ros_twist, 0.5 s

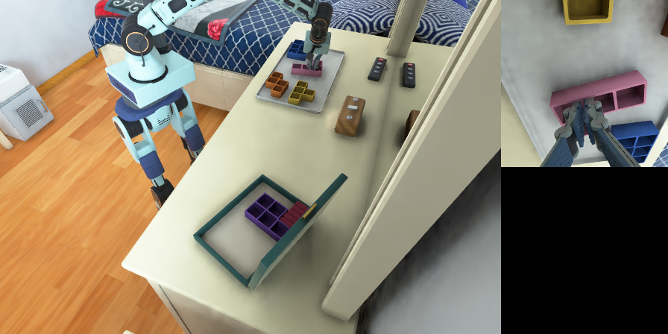R 397 565 40, -22 31 -93, -83 -56 0, 3. Base. Camera 1042 -460 765, -46 46 -76, 71 70 -1

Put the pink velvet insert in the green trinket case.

twist: {linear: {x: 0.021, y: -0.051, z: 0.129}, angular: {x: -0.01, y: 0.01, z: 0.22}}
gripper: {position: 0.000}
cmd_vel: {linear: {x: 0.000, y: 0.000}, angular: {z: 0.000}}
